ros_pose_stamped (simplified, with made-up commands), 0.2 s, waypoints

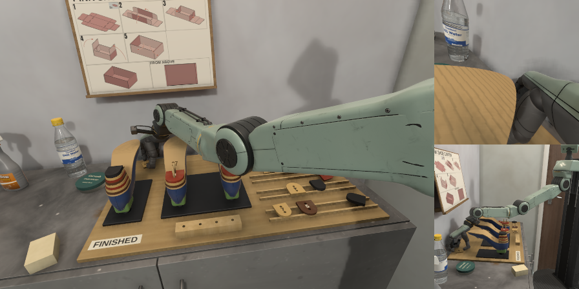R 904 209 14, -1 26 -97, 100 4 0, 30, tips 21 22 130, 22 90 132, 8 52 89, -14 48 80. Base. Camera 144 282 423, 80 -41 -43, -47 -88 -5
pose: {position: {x: 0.9035, y: 0.2086, z: 0.0137}, orientation: {x: -0.688, y: -0.714, z: -0.089, w: 0.095}}
gripper: {position: 0.0302}
thumb: {thumb_x: 0.0214, thumb_y: 0.0219, thumb_z: 0.1301}
index: {index_x: 0.0216, index_y: 0.0900, index_z: 0.1316}
middle: {middle_x: 0.0081, middle_y: 0.0523, middle_z: 0.0894}
ring: {ring_x: -0.0137, ring_y: 0.0481, ring_z: 0.0795}
base: {forward: 0.0000, left: 0.0000, turn_left: 0.000}

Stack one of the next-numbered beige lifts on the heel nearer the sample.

pose: {position: {x: 0.9035, y: 0.2086, z: 0.0097}, orientation: {x: -0.689, y: -0.714, z: -0.090, w: 0.093}}
gripper: {position: 0.0254}
thumb: {thumb_x: 0.0224, thumb_y: 0.0259, thumb_z: 0.1291}
index: {index_x: 0.0226, index_y: 0.0860, index_z: 0.1306}
middle: {middle_x: 0.0081, middle_y: 0.0523, middle_z: 0.0895}
ring: {ring_x: -0.0137, ring_y: 0.0480, ring_z: 0.0795}
base: {forward: 0.0010, left: 0.0000, turn_left: -0.001}
